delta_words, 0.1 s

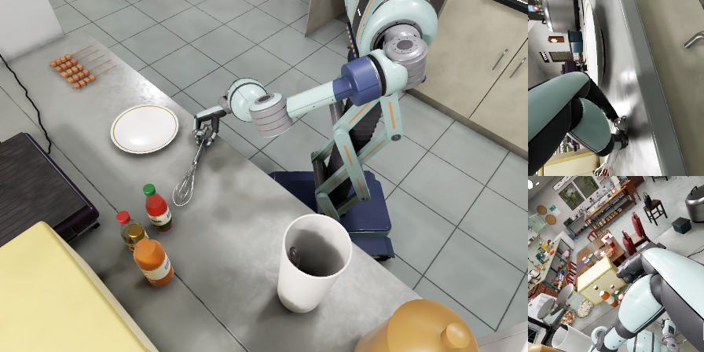R -10 269 1006, 30 41 -86, -95 13 -27, 96, tips 15 -12 123, 21 106 124, 4 106 125, -13 107 122. L -174 945 785, -16 63 -76, 98 0 -20, 6, tips 15 -31 124, 15 -60 125, 6 -44 71, -10 -40 63. Camera 1826, 3 82 57, 100 -4 0

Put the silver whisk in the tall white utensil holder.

R right 0 tipaway 0 L right 1 up 2 close 6t504470488i506529486m500500498r500500498
